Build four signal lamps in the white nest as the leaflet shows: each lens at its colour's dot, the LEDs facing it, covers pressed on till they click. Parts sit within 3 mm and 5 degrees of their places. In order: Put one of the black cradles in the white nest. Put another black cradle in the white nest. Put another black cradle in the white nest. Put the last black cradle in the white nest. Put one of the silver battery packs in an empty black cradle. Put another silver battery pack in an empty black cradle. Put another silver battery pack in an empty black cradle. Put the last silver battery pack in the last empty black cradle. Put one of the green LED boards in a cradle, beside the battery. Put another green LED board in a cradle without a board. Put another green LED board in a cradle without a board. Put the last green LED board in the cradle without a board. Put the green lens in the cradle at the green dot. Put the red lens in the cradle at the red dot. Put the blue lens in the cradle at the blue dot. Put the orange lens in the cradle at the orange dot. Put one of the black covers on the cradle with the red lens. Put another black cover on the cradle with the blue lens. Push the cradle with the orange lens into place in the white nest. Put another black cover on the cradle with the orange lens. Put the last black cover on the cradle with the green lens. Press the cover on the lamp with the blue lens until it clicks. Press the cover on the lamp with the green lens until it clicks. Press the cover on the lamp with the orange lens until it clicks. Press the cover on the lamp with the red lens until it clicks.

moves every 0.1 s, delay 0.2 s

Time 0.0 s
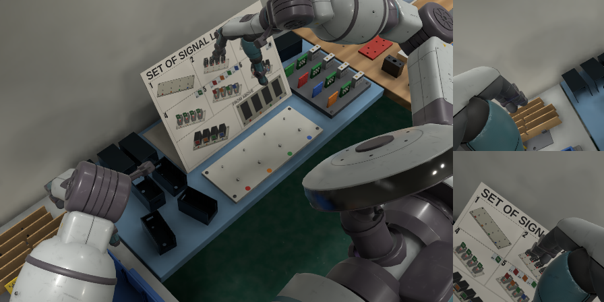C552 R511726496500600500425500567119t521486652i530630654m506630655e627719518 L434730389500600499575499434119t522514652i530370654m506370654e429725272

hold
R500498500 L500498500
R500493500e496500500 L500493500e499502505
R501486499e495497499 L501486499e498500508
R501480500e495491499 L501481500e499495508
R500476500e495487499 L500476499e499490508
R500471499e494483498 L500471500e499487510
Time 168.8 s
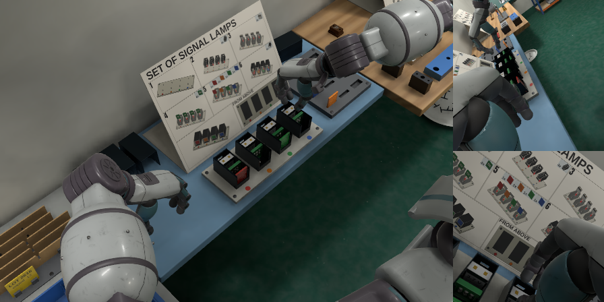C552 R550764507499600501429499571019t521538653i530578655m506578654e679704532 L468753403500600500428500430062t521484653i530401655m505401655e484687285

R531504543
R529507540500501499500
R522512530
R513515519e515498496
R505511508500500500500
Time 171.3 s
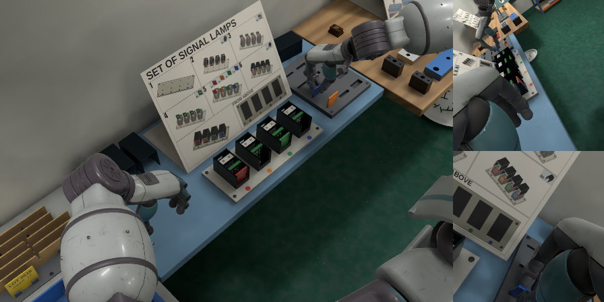C552 R569778532500600500431500572003t522544653i530568655m506567655e701704527 L468753403500600500428500430062t521484653i530401655m505401655e484687285

Rt501511496i500494497m500498498
Rt501514496i500492497m500496498
R500498500t501512496
R500486500t501512496i499491497m500495498
R500471499
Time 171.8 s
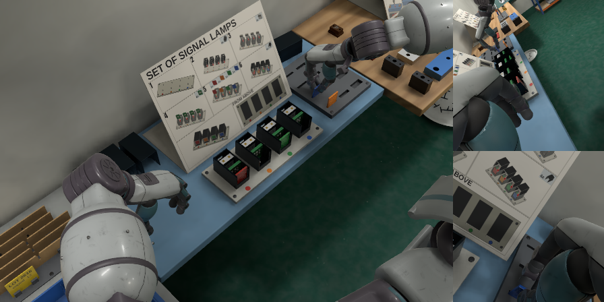C552 R569778532500600500431500572001t522545653i530566654m506567654e701704527 L468753403500600500428500430062t521484653i530401655m505401655e484687285

R499458495e501484502
R496455488501500499500m501495498e494483504
R488465473503500497500e478490508
R481481458504499495500e462498511
R477492449504499494500
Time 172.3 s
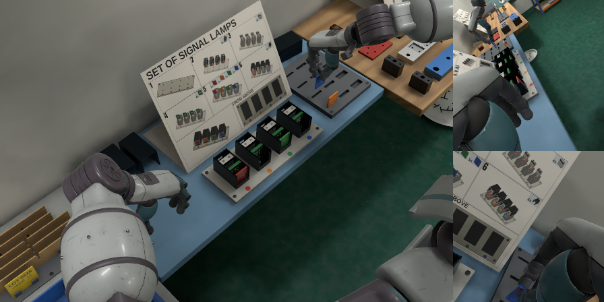C552 R569762530500600501431499572000t521546653i529566655m505566654e701698528 L468753403500600500428500430062t521484653i530401655m505401655e484686285

R477497447505500493500
R478502448505500494500
R480504452505500494500e440508504
R484507462504500495500e450506501
R489508475503500497500e465506499
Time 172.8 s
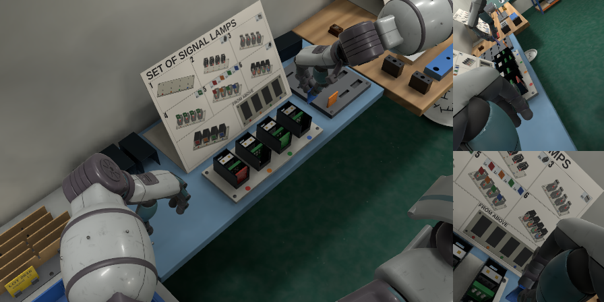C552 R558757506509599509431500572000t522546653i529566655m506566654e676701533 L467753403500600500428500430062t521484653i530401655m505401655e484687285

R495507487501500498500
hold
hold
hold
R499500500
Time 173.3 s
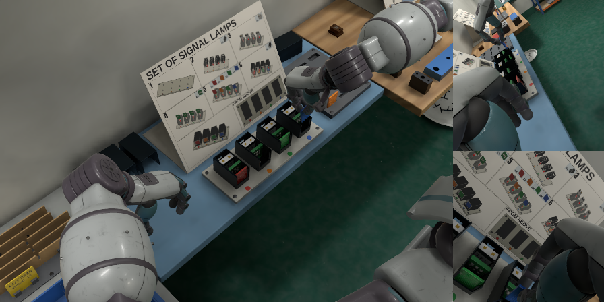C552 R553760494514598513431500572000t522546653i529566655m506566654e660703533 L467753403500600500428500430062t521484653i530401655m505401655e484687285

R499502501501499501500
R499504502
R500505502502499502500
R500504502502498502500
R500505501
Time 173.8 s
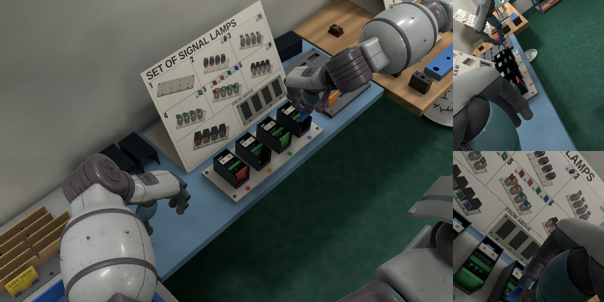C552 R553761494513598514430499571000t522546653i529566655m506566654e660704533 L467753403500600500428500430062t521484653i530401655m505401655e484687285

R500506501
R499505499
R498503498
R498502499
R500503500499500501500
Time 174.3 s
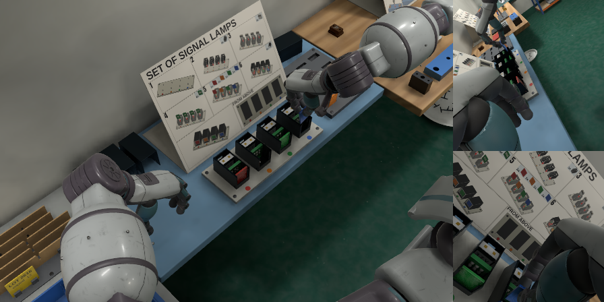C552 R553764495511598516429497570000t522546653i529566655m506566654e661705532 L468753403500600500428500430062t521484653i530401655m505401655e484687285

R502503502498500503500
R503503503496500505500
R504503504494500506500
R505503504493500507500
R505504504494500507500e525500498
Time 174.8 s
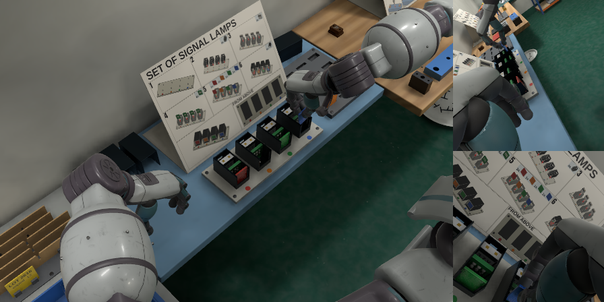C552 R553765495507599513429496570000t522546653i529566655m506566654e665707532 L467753403500600500428500430062t521484653i530401655m505401655e484687285

R504504504495500506500
R502505502
R500506500498500501500
R500506500
R500505500
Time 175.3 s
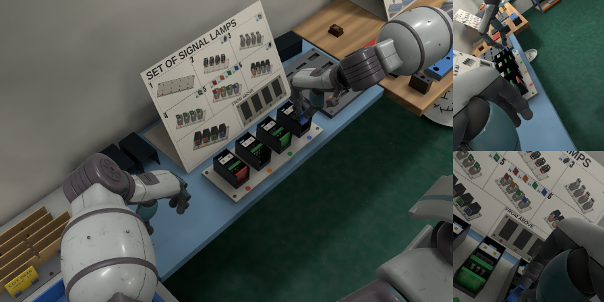C552 R555767496498600504429496571000t522546652i529566655m506566655e676707531 L468753403500600500428500430062t521484653i530401655m505401655e484687285

R500505500
R500506500
R500506500
R500505500
R500505500
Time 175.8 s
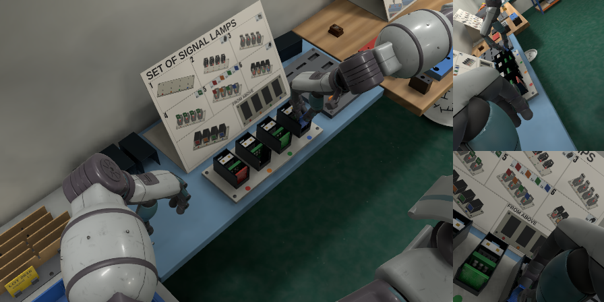C552 R554770496498600503429497571000t522546652i529566655m506566655e676709531 L468753403500600500428500430062t521484653i530401655m505401655e484687285

R500505501
R500505501
R500505500
R500504500
hold
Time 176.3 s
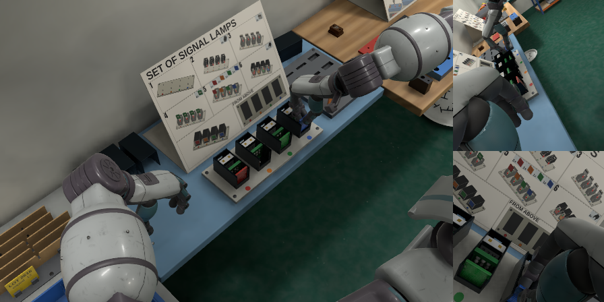C552 R555773496498600503429496571000t521545653i529566654m506566654e677711531 L468753403500600500428500430062t521484653i530401655m505401655e484687285

hold
Rt501507498i500495498m500498499
Rt500501500i500499500m500499500
Rt500499500i500501500m500501500
hold
Rt500500499i500501500m500502500
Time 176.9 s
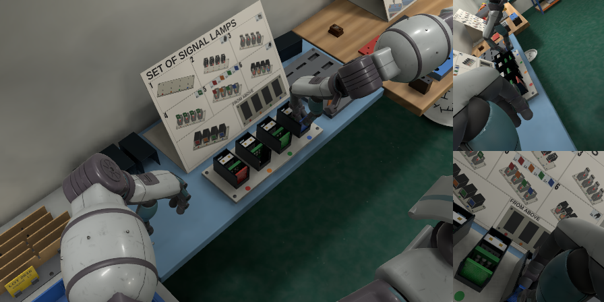C552 R555774496498600503429496571001t522545653i529566655m506566654e677711531 L468753403500600500428500430062t521484653i530401655m505401655e484687285

Rt500499500i500502500
Rt500497500i500504500m500506501
Rt500497500i500505500
R499501501m500507501
R499501501t500501500i500504500
